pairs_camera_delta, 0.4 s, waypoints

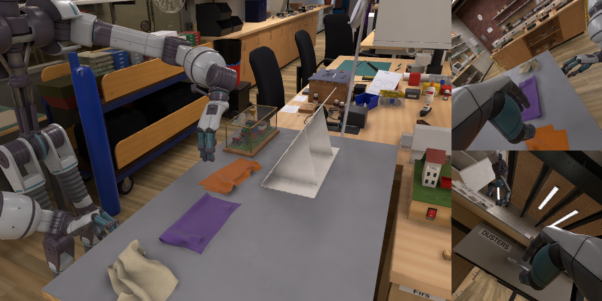R -347 286 1110, 80 58 -17, 39 -71 -58, 24, tips 22 36 153, 30 80 155, 6 81 154. L -54 5 1160, 3 90 43, 21 -43 88, 42, tips 21 -27 153, 30 -89 155, 6 -89 154. Base. Camera 1506, -3 -90 -44

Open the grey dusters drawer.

R: position x=+16 y=+11 z=-3 rotation rx=+0.1 ry=+0.0 rz=+0.1 grip=+1 thumb thumb_x=+0 thumb_y=+0 thumb_z=+0 index index_x=+0 index_y=+1 index_z=+0 middle middle_x=+0 middle_y=+0 middle_z=+0 | L: position x=+0 y=+0 z=+0 grip=+1 thumb thumb_x=+0 thumb_y=+0 thumb_z=+0 index index_x=+0 index_y=+0 index_z=+0 middle middle_x=+0 middle_y=+0 middle_z=+0 | base forward=+0 left=+0 turn_left=+0.0
